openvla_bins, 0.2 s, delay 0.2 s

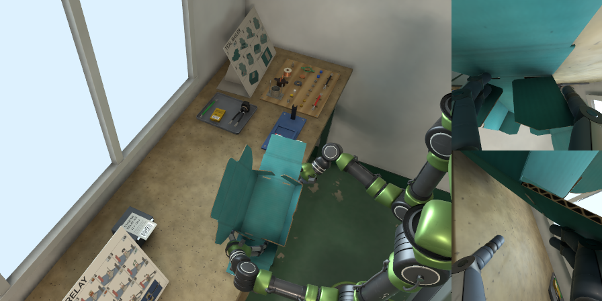R 219 117 1712, -97 22 0, -20 -87 -45, 74, tips 0 -46 146, 12 45 147, -12 45 147. L 87 326 1595, 37 -22 90, -86 -44 24, 118, tips 0 69 146, 12 -65 147, -12 -67 147. Base. Camera 2243, 0 -67 -75

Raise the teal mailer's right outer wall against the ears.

125 130 125 147 112 115 150 128 128 128 128 128 128 128 128 128 128 128 128 128 128 128 237 128 128 128 128 128 128 128 128 128 128 128 128
